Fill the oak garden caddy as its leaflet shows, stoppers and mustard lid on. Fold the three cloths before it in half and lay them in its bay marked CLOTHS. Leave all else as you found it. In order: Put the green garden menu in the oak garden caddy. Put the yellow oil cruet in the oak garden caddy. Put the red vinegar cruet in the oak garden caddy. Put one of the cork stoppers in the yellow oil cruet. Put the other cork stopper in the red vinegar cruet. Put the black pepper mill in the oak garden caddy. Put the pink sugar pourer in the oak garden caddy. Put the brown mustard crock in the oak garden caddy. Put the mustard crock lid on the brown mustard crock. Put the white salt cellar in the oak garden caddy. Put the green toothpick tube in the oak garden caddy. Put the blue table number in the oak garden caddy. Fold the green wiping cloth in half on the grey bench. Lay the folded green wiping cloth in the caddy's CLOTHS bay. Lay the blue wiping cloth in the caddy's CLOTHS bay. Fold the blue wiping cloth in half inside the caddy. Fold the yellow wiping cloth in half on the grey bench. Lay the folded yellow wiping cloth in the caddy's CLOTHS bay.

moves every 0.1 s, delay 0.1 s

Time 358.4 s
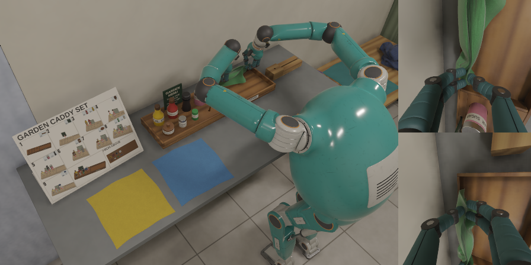C548 R562786626479593529557536426001t500492645i512511646m488509647e648733611 L524787599479593530557536426000t500512646i512494647m488497646e508729512

R504501496 L503501496
R504501496 L504502495
R503502495501500500500 L503502495501500500500
R503503495 L503503495
R503502495 L503502495
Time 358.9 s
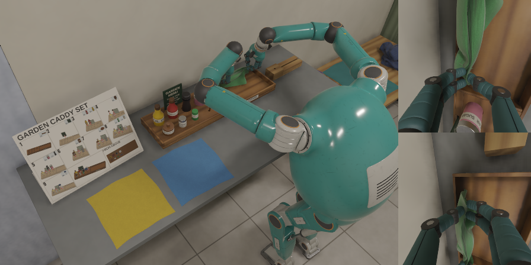C548 R563787624478593530557537426001t500492645i512511646m488509647e651733612 L525788597479593530557537426000t500512646i512494647m488497646e507730510

R503502496 L503502496500500501500
R503502496 L503502496
R503503496 L503503496
R503503496 L502503496t500480490
R503503496 L503503496
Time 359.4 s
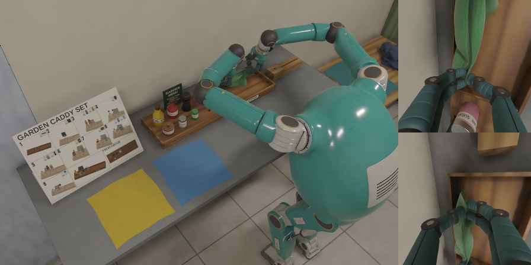C548 R565788621479593530557537426001t500492645i512511646m488509647e652734612 L527789594478593531556537426000t500512646i512494647m488497646e506730510

R503503496 L503503496
R503503496 L503503496
R503503496 L503503496
R503503496 L502503496
R503503496 L502503496
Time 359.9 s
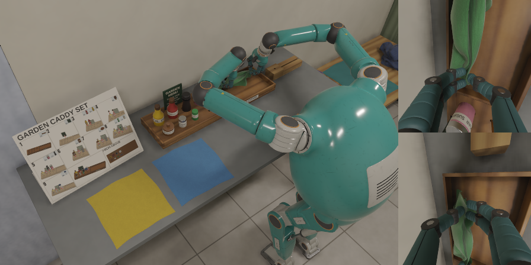C548 R567790619479593530557537426001t500492645i512511646m488509647e653734613 L529791592479593531556537426000t500513646i512494647m488497646e505730509

R503503496 L503503496
R503503496 L503503496
R503503496 L502503496
R503503497 L502503496
R503503496 L503503496
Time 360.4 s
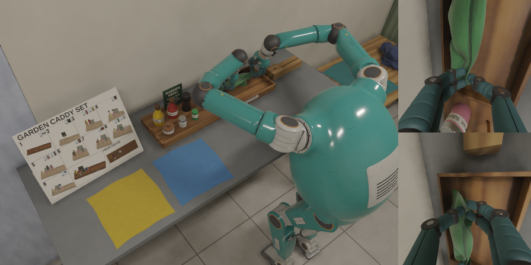C548 R568791617479593531557537426001t500492645i512511646m488509647e654735613 L530792590478593531556537426000t500513646i512494647m488497646e505731508

R503503496 L503503496
R503503496 L503503496
R503503496 L503503496
R503503496 L503503496
R503503496 L503503496
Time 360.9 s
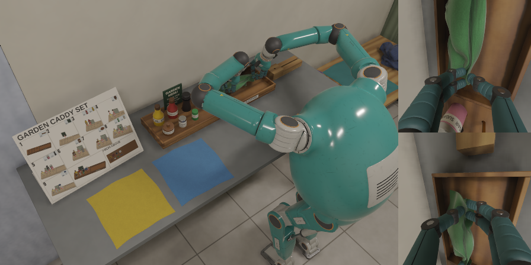C548 R570793615479593531557537426001t500492645i512511646m488509647e655736613 L532794588479593531556537426000t500513646i512494647m488497646e504732507

R503503496 L503503496
R503502496 L503503496
R503502496 L502502496
R503503496499500500500 L502502495499500499500
R503503496 L503503495
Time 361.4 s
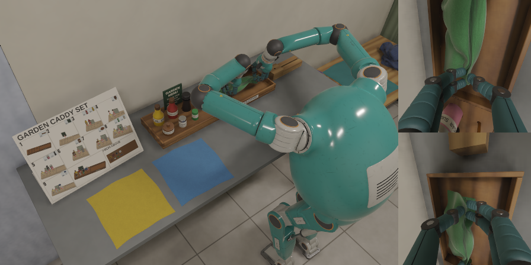C548 R571794613479593531557537426001t500492645i512511646m488509647e656737613 L533795586479593531556537426000t500513646i512494647m488497646e504732506

R503502496 L503503496
R503502496 L503503496
R503503496 L503502496
R503503496 L503503496
R503503495 L503503495
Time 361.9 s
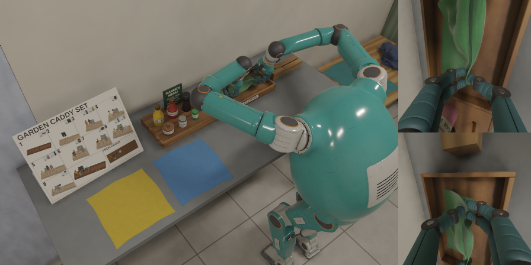C548 R573796610479593530557537426001t500492645i512511646m488509647e657737613 L535797583479593530557536426000t500513646i512494647m488497646e503733506

R503502495 L502503495
R503502496 L502502496
R503502496 L503502496
R503503496499500499500 L503502496499500500500
R502502497 L502502497
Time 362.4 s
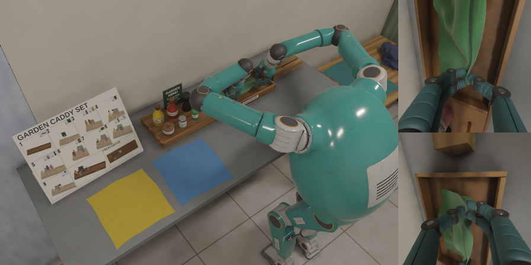C548 R574797608479593530557537426001t500492645i512511646m488509647e658738613 L536798581479593530557536426000t500513646i512494647m488497646e503733505

R501501499
L500501499
hold
L500500500
Rm500485493
Rt500514492i500489495m500489494 Lt500484492i500511494m500508495
Rt500501497i500499498m500500498 Lt500496497i500499498m500496499
Rt500490500i500507500m500509500 Lt500506499i500489499m500486501
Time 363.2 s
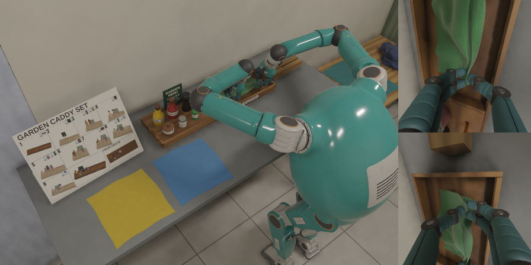C548 R575797608479593529557536426001t500491645i512510646m488509646e658738613 L537798580479593529557536426001t500512646i512494647m488496645e503734505

Rt500488501i500509501m500510501 Lt500508500i500487500m500485501
Rt500487501i500510501m500511501 Lt500509501i500487500m500486501
Rt500494501i500505501m500505501 Lt500505501i500493501m500493501
Rt500499500i500501500m500502500 Lt500502500i500498500m500498500
hold
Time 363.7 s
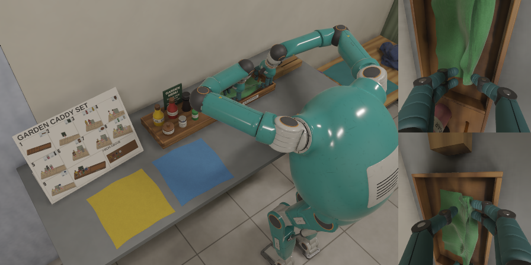C548 R575797608479593529557536426023t500479646i512520647m488520647e658738613 L537798580479593529557536426023t500521645i512480647m488481647e503734505

R501498499 L501498499
R501496498 L501495498
R502490496 L502490497
R503485495499500499500e501488500 L503485496499500499500
R505478494497501498500 L504479493497501498500
R507474493495501497500 L504473491495501497500
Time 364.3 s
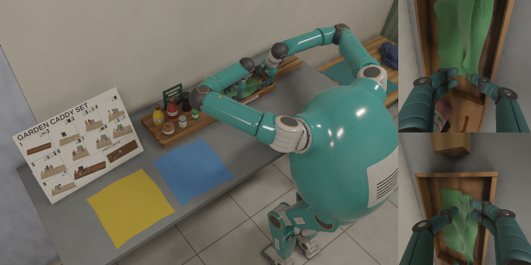C548 R576792606480594528557534425022t500480645i512519647m488519647e658734613 L538793579480594528557534425023t500521645i512481647m488481646e503730504

R508471493495501497500 L504471490494501496500
R509471494495502496500 L503471490494501496500e501481496
R508475495495502497500 L503475491495502497500
R506480496496501497500 L502479492496502498500
R504487497497501498500 L502487494497501498500
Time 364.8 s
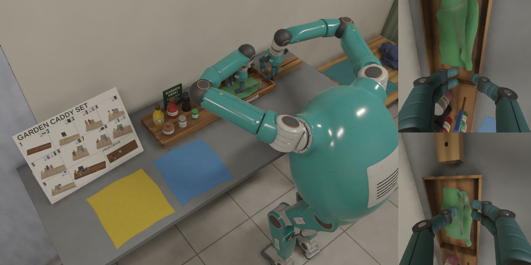C548 R581778602486597520556524421022t500480645i512519647m488519647e660726613 L540779574487597520557524421023t500521645i512481647m488481646e503722502

R502491498498501499500 L501491497498500499500
R501496499 L500496499
hold
L500500500
hold
Rt500502500i500497500m500497500 Lt500498500i500502500m500502500
R499501502499500499500t500505500i500495500m500495500 L499501502499500500500t500496500i500505500m500504500
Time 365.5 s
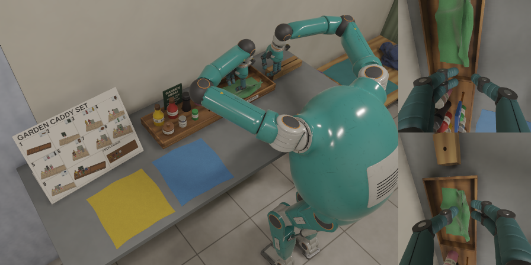C548 R581775601488598518556521420022t500480645i512519647m488519647e660725613 L540776572488598517557521420023t500521645i512481647m488481646e503721502

R498502503i500495500m500495500 L498503504499500499500t500496500m500504500
R495506506498499498500t500505500i500495500m500495500 L496506508498500498500t500496500i500505500m500504500
R492509509496499497500t500505500i500495500m500495500 L494509511496500497500t500496500i500505500m500504500
R489512512495500496500t500502499i500498499m500498499 L492512515495500497500t500496500i500505500m500504500
R487513515494500496500t500507497i500494498m500494498 L491513518494500496500t500496500m500504500
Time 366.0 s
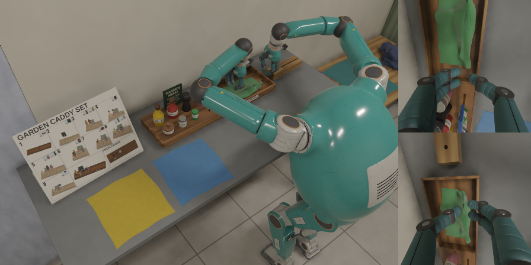C548 R579778604491599513557515419008t500487645i512512647m488512647e656728612 L538779576491599513557515420011t500515645i512487647m488486646e505723506

R486514516494500496500t500502499i500498499m500498499 L490513519494500496500t500496499i500503499m500503499
R487515516494500496500t500508497i500494498m500494498 L490514519494500496500t500499500i500501500m500501500
R487515515494500496500t500512495i500490496m500490496 L490514519495500496500t500496499i500504499m500503499
R487514515494500496500t500515493i500488495m500488495 L491514519495500496500t500500501i500500501m500500501
R487515514494500496500t500494503i500504502m500504502 L491514519494501496500t500496499i500503499m500503499
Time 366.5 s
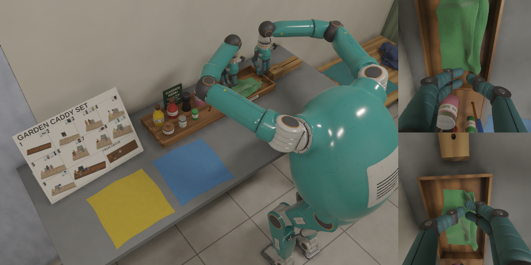C548 R572785612499600501558501419000t500496641i512505644m488505644e646733610 L533786586499600502558502419002t500510645i512491646m488490646e510729515

R489517513495500496500t500492504 L491515518494501496500t500501501i500498501m500500501
R493520509497500497500 L493518513496500497500
R497522503 L496522507
R500521498m500501501 L498522502i500499500
R503517495 L500519501
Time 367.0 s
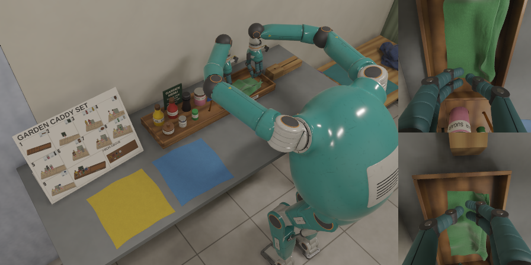C548 R568796617504600494558492419003t500489645i512510646m488510646e639739608 L530796592505600494557492418003t500510646i512490647m488490647e516735522

R503512495 L500514500
R503508497 L500509500
L500504500
R501501500
hold
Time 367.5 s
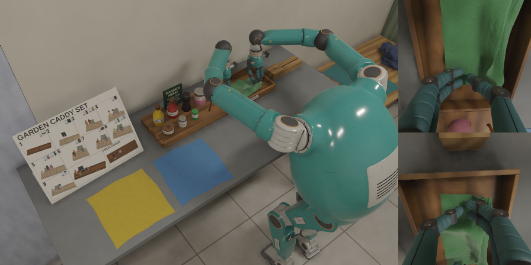C548 R569800615504600494558493419003t500489645i512510646m488510647e641740609 L530801592504600494557493418003t500511646i512490647m488490647e516738522

R500500500
hold
L500501500
L500502500
L500504500
L500504500
L500504500
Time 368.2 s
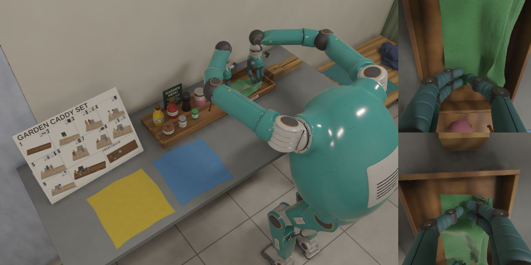C548 R569800615504600494558493419003t500489645i512510646m488510647e641740609 L530802592504600494557493418003t500511646i512490647m488490647e516738522

L500503500
L500503500
L500504500
L500504500
L500503500
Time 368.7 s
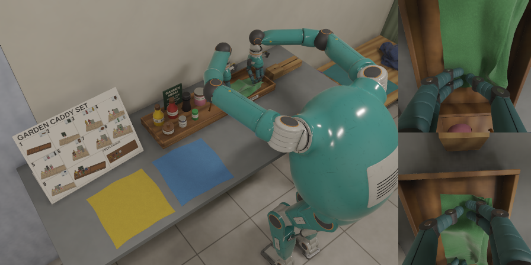C548 R569800615504600494558493419003t500489645i512510646m488510647e641740609 L530804592504600494557493418003t500511646i512490647m488490647e516739522

L500502500
hold
Lm500499500
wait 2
R500501500
R500502500
R500504500
R500504500 Lm500498501
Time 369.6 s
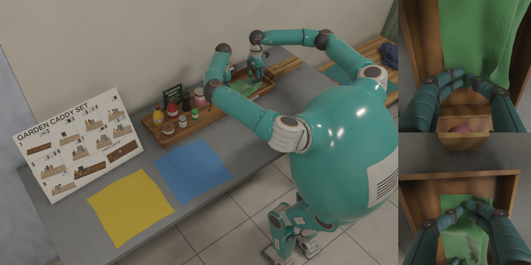C548 R569801615504600494558493419003t500489645i512510646m488510647e641741609 L530805592504600494557493418003t500511646i512490646m488491646e516739522

R500504500 Li500499501
R500503500
R500503500
R500504500
R500504500 L500502500
